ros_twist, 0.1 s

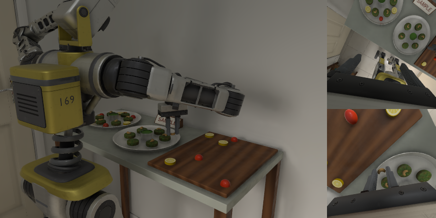R 393 -118 74, 0 0 -100, -80 60 0, 25. L 218 218 332, 14 3 -99, 20 -98 0, 110. Base. Camera -491 -678 462, 79 54 -27, 56 -83 0

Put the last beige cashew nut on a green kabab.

right_twist: {linear: {x: -0.086, y: 0.212, z: -0.009}, angular: {x: 0.01, y: -0.04, z: -0.08}}
right_gripper: {position: 0.022}
left_twist: {linear: {x: 0.000, y: 0.000, z: 0.000}, angular: {x: 0.00, y: 0.00, z: 0.00}}
left_gripper: {position: 0.110}
cmd_vel: {linear: {x: 0.000, y: 0.000}, angular: {z: 0.00}}
